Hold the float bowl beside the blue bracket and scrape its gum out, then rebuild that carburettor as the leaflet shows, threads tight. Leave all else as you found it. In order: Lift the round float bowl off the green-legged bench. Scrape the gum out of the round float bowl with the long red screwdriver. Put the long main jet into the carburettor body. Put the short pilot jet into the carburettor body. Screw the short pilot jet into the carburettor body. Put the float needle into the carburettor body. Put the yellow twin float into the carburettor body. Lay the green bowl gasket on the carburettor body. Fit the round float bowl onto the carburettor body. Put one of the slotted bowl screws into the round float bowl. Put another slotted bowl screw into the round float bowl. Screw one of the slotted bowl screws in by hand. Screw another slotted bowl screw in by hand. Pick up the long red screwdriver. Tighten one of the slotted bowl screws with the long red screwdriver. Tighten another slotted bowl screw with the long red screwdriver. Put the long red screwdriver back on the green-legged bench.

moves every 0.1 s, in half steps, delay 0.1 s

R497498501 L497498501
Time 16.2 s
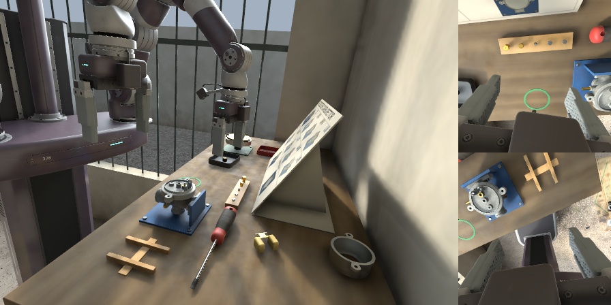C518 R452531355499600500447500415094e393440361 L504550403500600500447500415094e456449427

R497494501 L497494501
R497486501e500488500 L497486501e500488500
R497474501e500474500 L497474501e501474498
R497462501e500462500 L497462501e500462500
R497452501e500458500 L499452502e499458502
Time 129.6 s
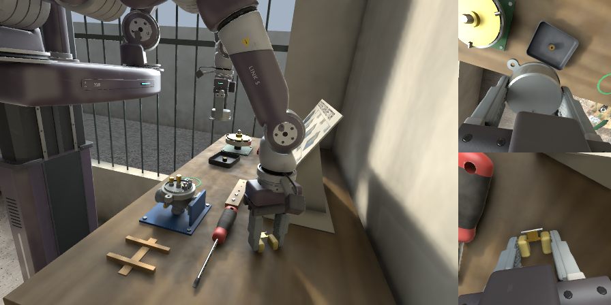C518 R525578346500600500595500532044e483466352 L496539471500600500486500401070e473416465

R496470499500520500500
R492458502500540500500
R488448504500560500500
R480440508502574501500
R471434514503582499500
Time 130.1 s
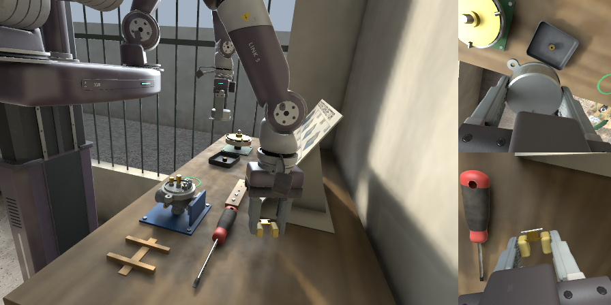C518 R523567346500600500600500495044e480454353 L496539471500600500486500401070e473416465

R460430519500586500500
R451432522502586501500
R440440527502586501500
R433454529502584501500
R424472532502582501500
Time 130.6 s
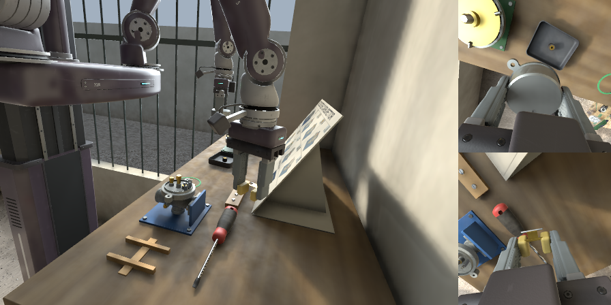C518 R511551353501600500566499425044e472434357 L496539471500600500486500401070e473416465

R417486535502580501500
R414492540502578501500
R411498540502576501500
R416502537502568501500
R426504534502556501500
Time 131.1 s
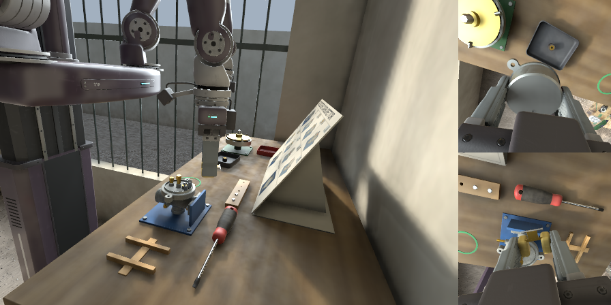C518 R489548363501600499498499400044e465425364 L496539471500600500486500401070e474416465

R440508527502538501500
R456510518502522501500
R473510511
R485508504
hold
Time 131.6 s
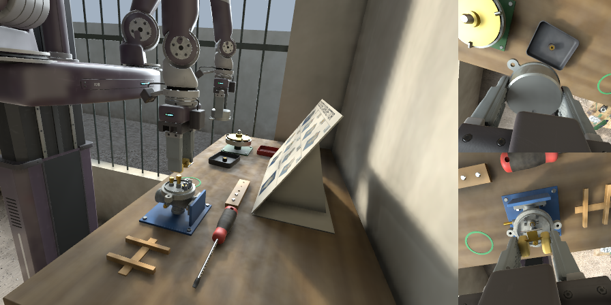C518 R478550369501600500473500404044e465425368 L496539471500600500486500401070e474416465

R496500499
hold
hold
R496508502501502503500
R495518504
R496524502501500503500
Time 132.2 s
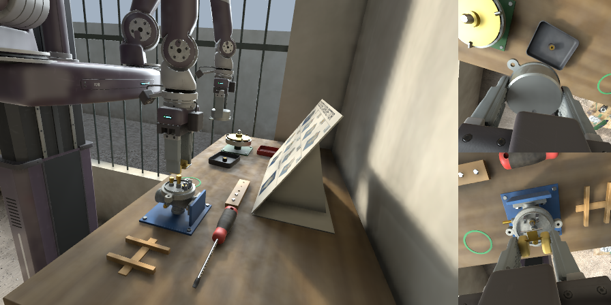C518 R477552369499600500472500404044e466427369 L496539471500600500486500401070e474416465

R497526501
R497522498
R497518498
R497514498
R498508499
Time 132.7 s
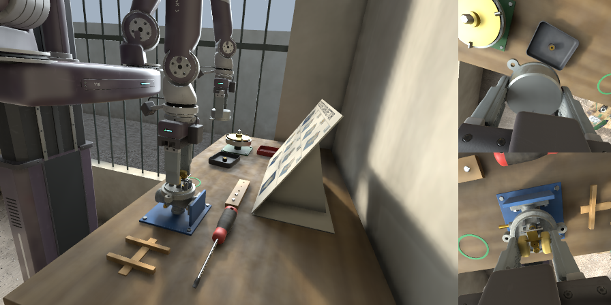C518 R477559369498600500472499404044e470433369 L496539471500600500486500401070e474416465

R498502499
Re485502497
Re485502497
Re485502497
Re485502497
Re485502497
Re484502499
R497498501
Re484502499
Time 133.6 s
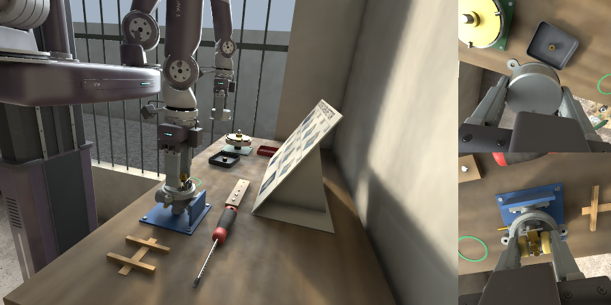C518 R477559369499600500472499404044e470433369 L496539471500600500486500401070e474416465

Re484502499
Re485502497
Re485502497
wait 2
R498496499501500498500
hold
R497498498503500499500
R497500498
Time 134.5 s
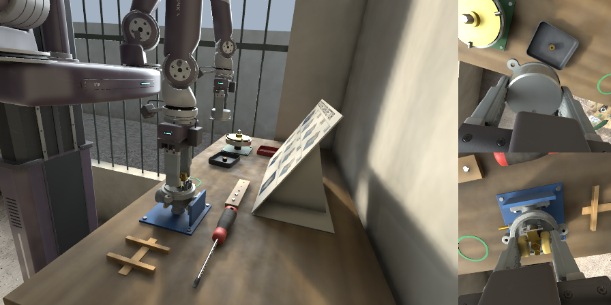C518 R477559369499600500472500404044e470433369 L496539471500600500486500401070e474416465

R498502499
hold
hold
hold
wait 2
R497498498
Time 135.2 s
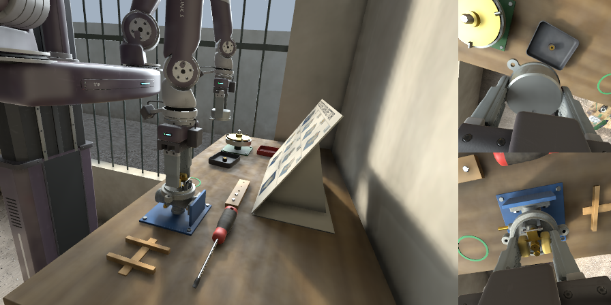C518 R477559369499600500472500404044e471433369 L496539471500600500486500401070e474416465

hold
hold
hold
R498504499
R497510501
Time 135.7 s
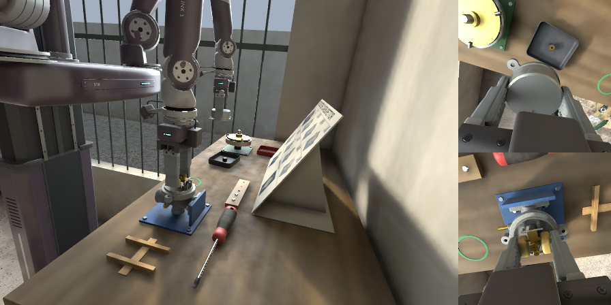C518 R477560369499600501472500404044e471434369 L496539471500600500486500401070e474416465

R497510501
R496508499
hold
hold
R496500499500500500540
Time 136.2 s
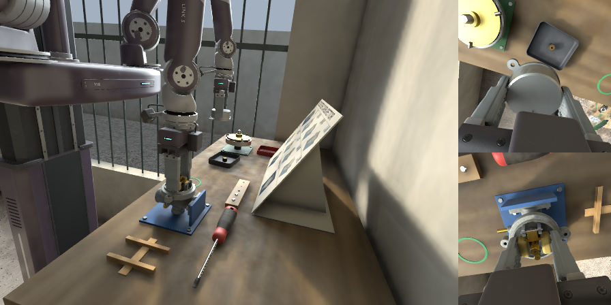C518 R477561369499600501472501404044e472435369 L496539471500600500486500401070e474416465

R496500499500500500540
R497500498500500500540
R497500498500500500515
hold
hold
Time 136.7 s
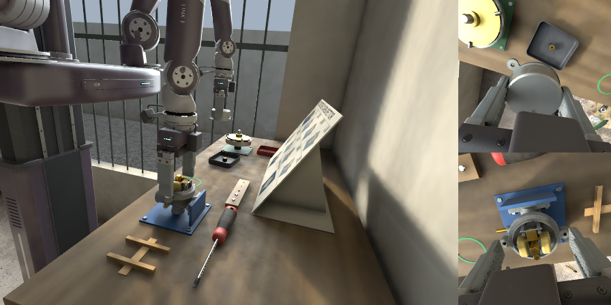C518 R477562369499600501472500404094e472435369 L496539471500600500486500401070e474416465

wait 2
R498498499
hold
R498484499
R497466501
R497462498498500499500
R498466496
R498470499
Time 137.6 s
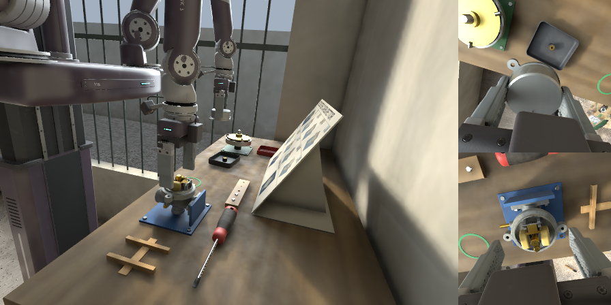C518 R477556369499600500472500404094e469430369 L496539471500600500486500401070e474416465

R497474501
R498474499
R497468498
R498442499
R497416501
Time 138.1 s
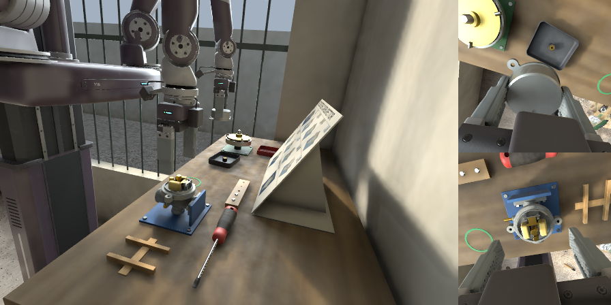C518 R477546369499600500472500404094e461420368 L496539471500600500486500401070e474416465

R497404501
R498402499
R498412499
R499432502
R499478512
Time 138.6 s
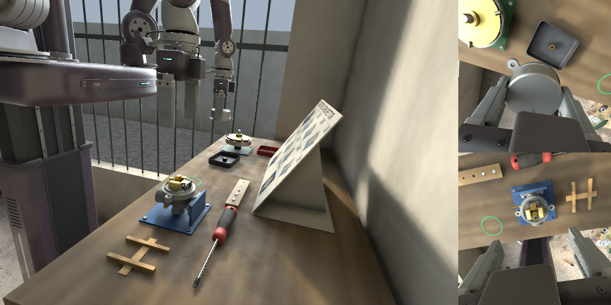C518 R476522370500600500472500404094e441405366 L496539471500600500486500401070e474416465

R499522529
R500562553
R499586575
R497598585
R496604590
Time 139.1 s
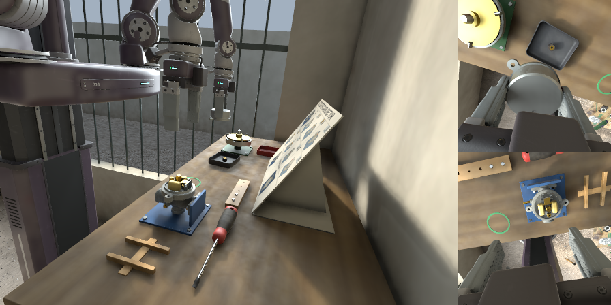C518 R477535383499600499472499404094e454416379 L496539471500600500486500401070e474416464

R495606591
R493606590
R495598577502500497500
R495588563
R497562539
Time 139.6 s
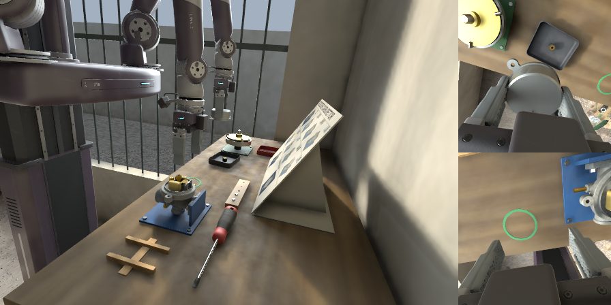C518 R477563406499600499472498404094e464440401 L496539471500600500486500401070e473416464

R497536518
R497516505
hold
R498500499
hold
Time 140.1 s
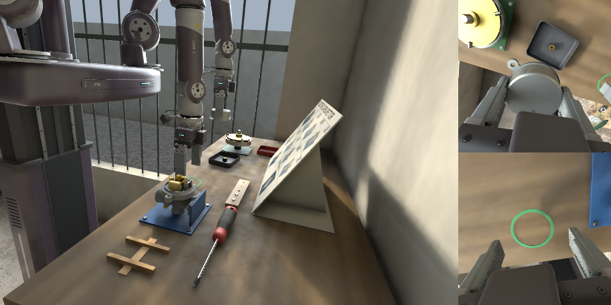C518 R477570410500600500472500404094e465445403 L496539471500600500485500401070e474416464

R498500499
R499514502
R499530502
R499542502
R499544502
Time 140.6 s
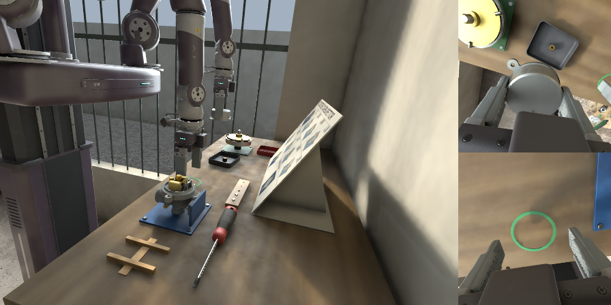C518 R477575410500600499472499404094e467451404 L496539471500600500486500401070e474416464

R499532502501500498500
R498518499
hold
hold
hold
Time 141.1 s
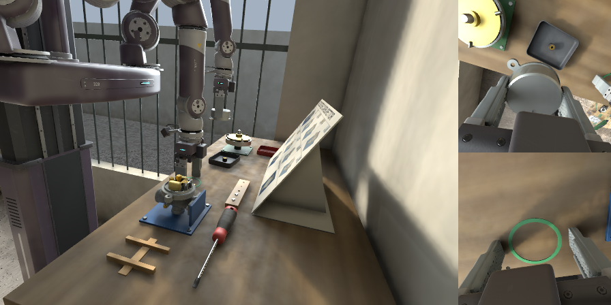C518 R477580411500600500472500404094e468455405 L496539471500600500486500401070e474416465

R497504498501500498497
R497500498
hold
R497500501501500498497
hold
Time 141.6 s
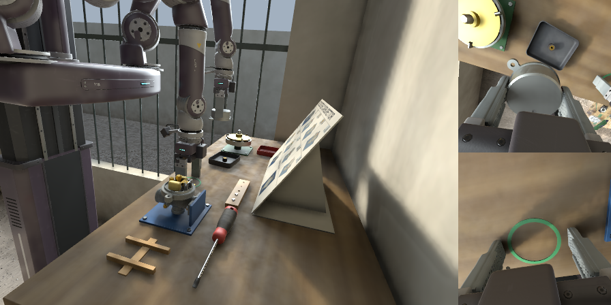C518 R477580410500600500472500404089e468455405 L496539471500600500485500401070e474416464

hold
hold
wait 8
R498500499501500498497
R498500499501500498496
hold
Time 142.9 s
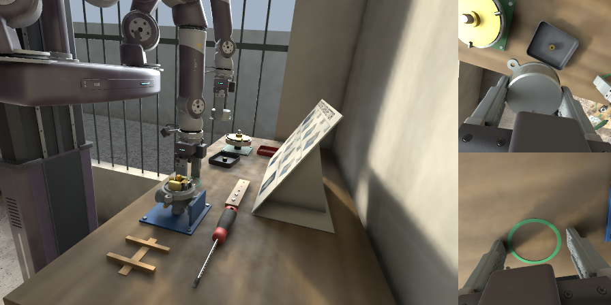C518 R477580411500600500472500404085e468455405 L496539471500600500486500401070e474416465

R497500501500502500497
hold
R497500498501500498497
hold
R497500498500500500497
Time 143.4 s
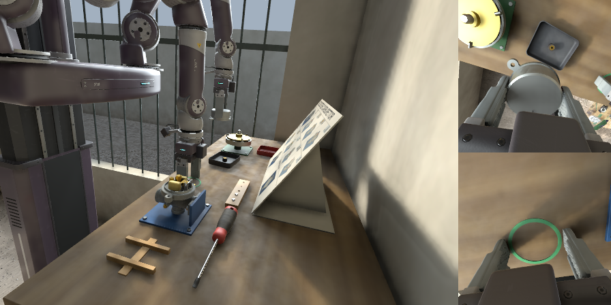C518 R477580411500600500472500404079e468455405 L496539471500600500486500401070e474416465

hold
R497500501501500498497
hold
hold
R498490499
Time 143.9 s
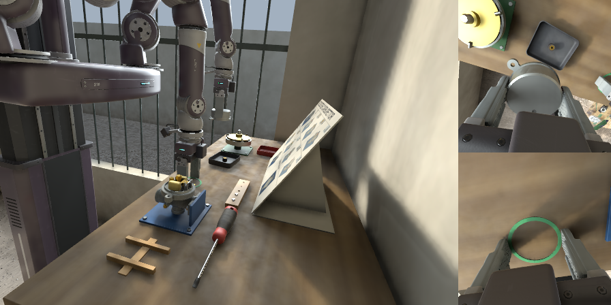C518 R477580411500600500472500404074e468455405 L496539471500600500486500401070e474416465

R497478498
R499458494
R498438489
R499416477
R499404460
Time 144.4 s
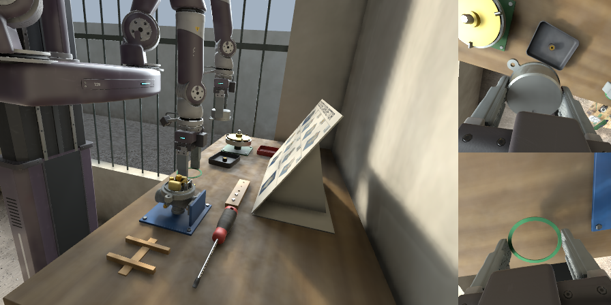C518 R477567408501600500472501404074e465442401 L496539471500600500486500401070e474416464

R497408437499500502500
R498420416
R499448392
R500476378
R499498382
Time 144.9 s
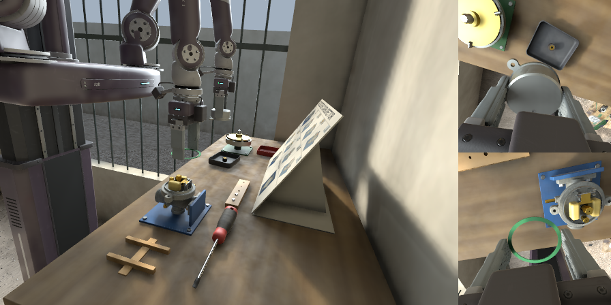C518 R477550384500600501472501404074e463425380 L496539471500600500486500401070e474416465

R498508401
R495512433
R497512466
R497506486
hold
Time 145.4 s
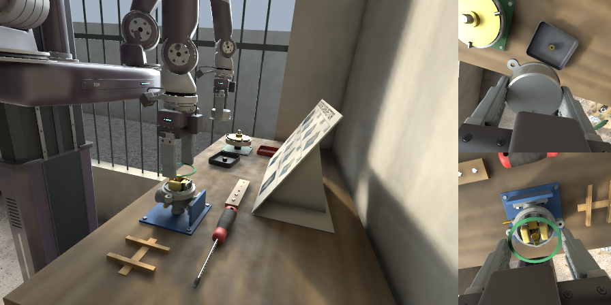C518 R477553369500600500472500404074e466427369 L496539471500600500486500401070e473416465

hold
hold
hold
R500506500
R499514502499500497500
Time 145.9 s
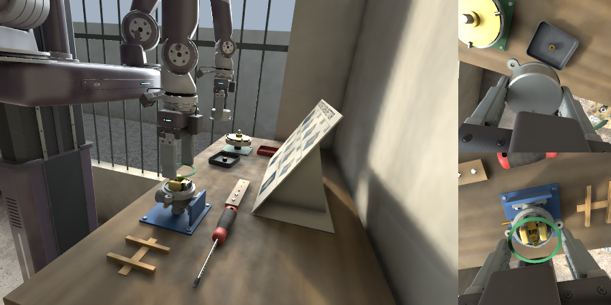C518 R477553369500600500472500404074e467427369 L496539471500600500486500401070e474416465

R496524502
R494528501
R498526499
R498524499
R498516499
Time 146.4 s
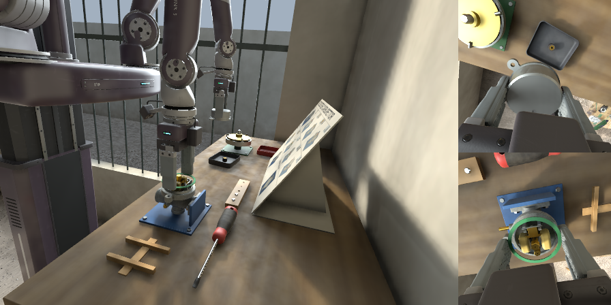C518 R477560370501600500472500404074e471434370 L496539471500600500486500401070e474416465

R496508499
R497502498
Re476502493
Re477502494
Re475502495
Re476502496
Re476502496
Re477502494
Re477502494
Re477502494
Re477502494
Re477502494
Re477502494
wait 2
R498502499
R498506499
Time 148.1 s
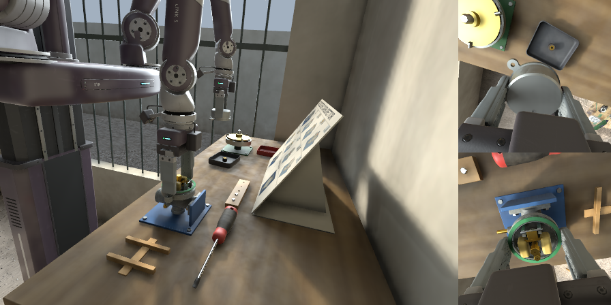C518 R477562369501600500472500404074e472435370 L496539471500600500486500401070e474416465

R498506499
R498506499
hold
hold
hold
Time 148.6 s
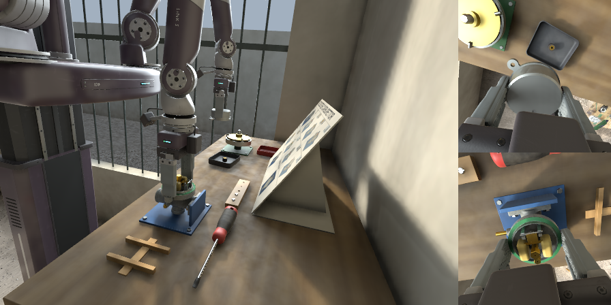C518 R477563369501600500472500404074e472437370 L496539471500600500486500401070e474416465

R497500498501500498516 L493498478500514500500
L490498454500534500500
R497492498 L484498421500560500500
R498482496 L478498392500586500500
R497468493 L475496375500602500500
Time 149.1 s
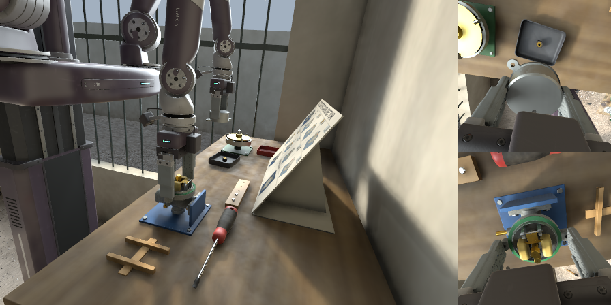C518 R477562369502600500472500404090e471435369 L494539458500600501454501411070e473415454

R496456485 L471496366498614499500
R494458459 L471498366497616501500
R493466429499500502500 L471498363497614501500
R491476401 L472498361497612501500
R490482381501500503500 L472500361497610501500
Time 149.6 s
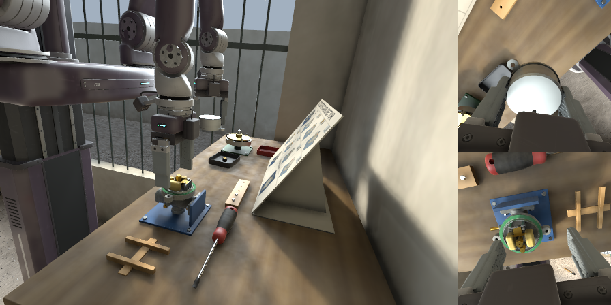C518 R476552358501600500472500404090e465426356 L487539423501600501400501497070e467415430

R490484378 L471502363499602502500
R492484389 L471506366498596499500
R492488417 L474516370497588501500
R492494445 L474526372497580501500
R497496473 L477534389497562501500
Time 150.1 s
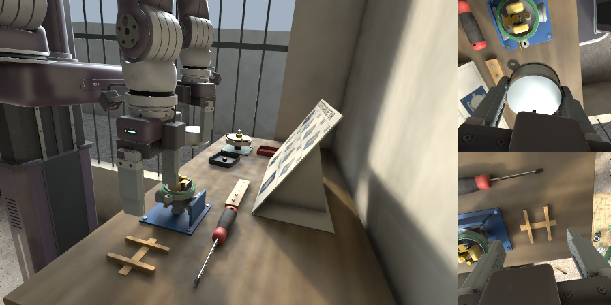C518 R473549331500600501472501404090e458424337 L481542387502600501436500577070e461423408

R498498492 L482534410497544501500
R499498502 L488528443497524501500
L494520474
L497510491
hold
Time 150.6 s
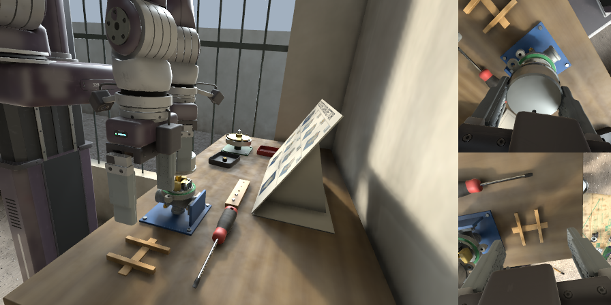C518 R473549328500600501472501404090e458424336 L477550369501600500460500591070e460432399

hold
hold
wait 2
R500498507 L499498504
hold
hold
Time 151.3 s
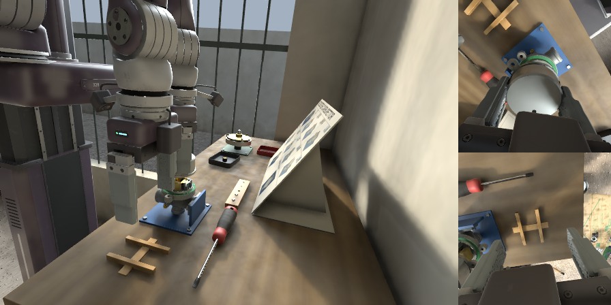C518 R473549329500600501472501404090e458424336 L477550369501600500459501591070e460432399

hold
L500504507498502499500
L499512512498504499500
L500520510
L498526506
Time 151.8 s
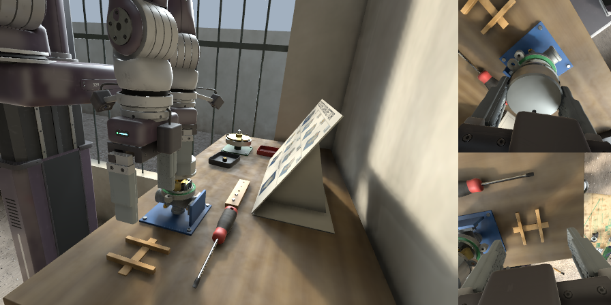C518 R473549329500600501472501404090e458424336 L478553370502600499461501592070e461433398

L498526503
L499522502
L499516502
L499508502
hold
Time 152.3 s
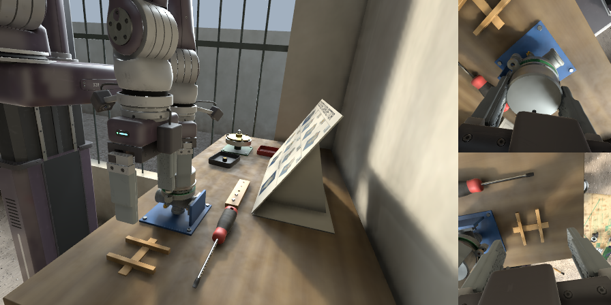C518 R473549329500600501472501404090e458424336 L478558370502600499461501592070e462438396

hold
hold
L498502503
L499506504502500501500
L499506504
L499504502
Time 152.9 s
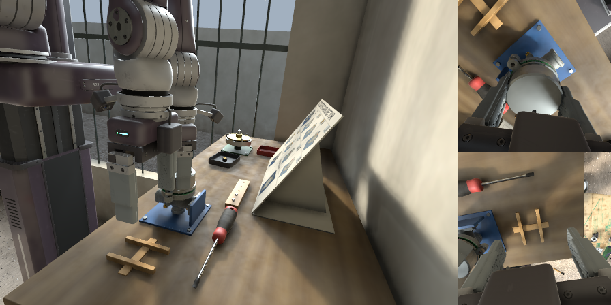C518 R473549329500600501472501404090e458424336 L478560371501600500461500592070e463439395

L499502502
hold
hold
R499498502500500500460 L498500503498500499520
R499498502500500500460
R499498504500500500460
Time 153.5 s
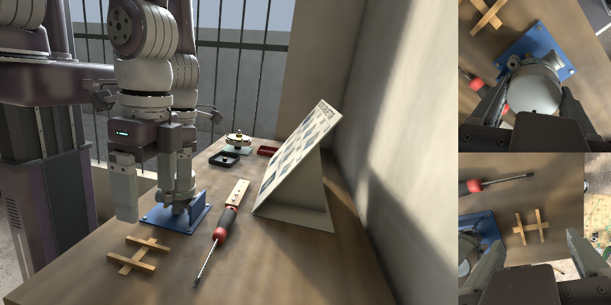C518 R473549329500600501472501404057e458424336 L477560371502600499461501592090e463439395

R499498504500500500467
L499498502
hold
L499494502
L499484502
